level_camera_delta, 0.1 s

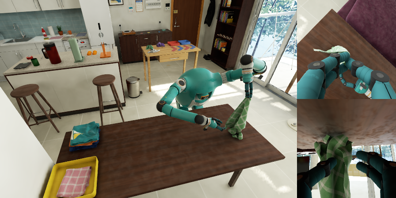R 527 869 840, 86 48 18, -20 0 98, 34, tips 0 -26 145, 12 25 147, -12 25 146. L 642 595 842, 10 88 -46, -66 -29 -70, 0, tips 0 6 146, 12 -2 147, -12 -3 147. Base. Camera 959, -3 58 82, 100 5 0

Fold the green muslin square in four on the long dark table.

R500500500500500500499t500500500i500500500m500500500 L500500500t500486493i500512494m500513494 B500500500
